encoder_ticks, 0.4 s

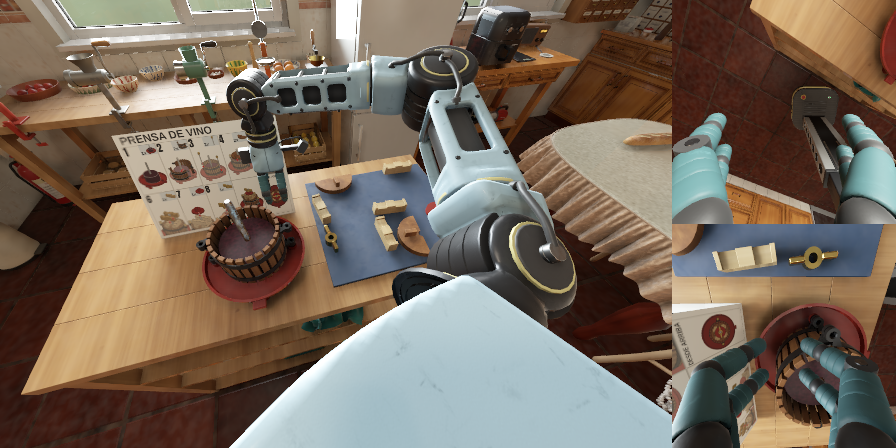R joints 109 48 -110 93 -74 84 70, 505 -227 193, -3 5 -100, -88 47 5, 33, tips 19 -25 131, 19 24 131, -19 24 131, -19 -24 131. L joints 8 116 20 124 -52 97 -51, 328 308 344, 0 0 -100, 0 -100 0, 112, tips 19 66 131, 19 -66 131, -19 -66 131, -19 66 131. Torso joints 761. Base. Head -44 52. Camera 108 -51 584, 44 -43 -79, -69 -72 0
3292,2591,800,3103,1205,3001,2846,33,19,-25,131,19,24,131,-19,24,131,-19,-24,131,2142,3365,2276,3456,1451,3154,1467,112,19,66,131,19,-66,131,-19,-66,131,-19,66,131,761,0,0,2048,1547,2640

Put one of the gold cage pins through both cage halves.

3352,2948,787,3361,1122,3066,2758,34,19,-25,131,19,25,131,-19,25,131,-19,-25,131,2140,3367,2276,3455,1450,3153,1467,112,19,66,131,19,-66,131,-19,-66,131,-19,66,131,761,0,0,2048,1548,2640
